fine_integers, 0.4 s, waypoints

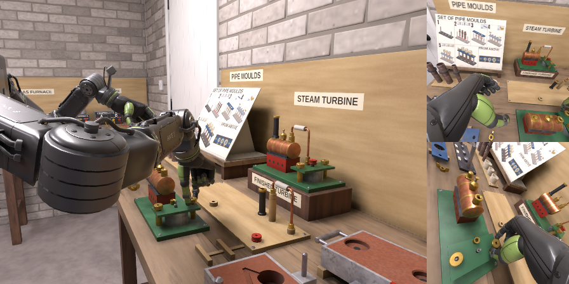R 503 -119 919, 0 0 -100, 70 72 0, 13, tips 17 27 125, 15 66 126, 6 45 70, -10 41 63, -21 39 56. L 457 189 1058, 23 -60 -77, -93 -36 0, 62, tips 15 -8 124, 21 -85 125, 4 -86 126, -13 -86 122, -28 -88 109. Camera 252 -819 1196, 40 90 -18, 91 -41 -1
50324,-11906,91932,-11821,-29098,-46,1275,1662,2740,12468,1537,6560,12615,626,4469,6988,-969,4057,6255,-2104,3930,5631,45708,18861,105804,21694,-14938,7877,6208,1479,-799,12449,2125,-8455,12492,445,-8561,12574,-1257,-8559,12196,-2762,-8788,10928

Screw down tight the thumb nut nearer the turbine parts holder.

50357,-11909,91935,-11824,-29099,-41,344,7,3418,12375,2962,5882,12535,622,4458,6897,-978,4058,6253,-2065,3929,5639,45716,18867,105800,21691,-14930,7877,6212,1486,-767,12449,2121,-8473,12493,450,-8638,12575,-1254,-8648,12193,-2747,-8734,10939
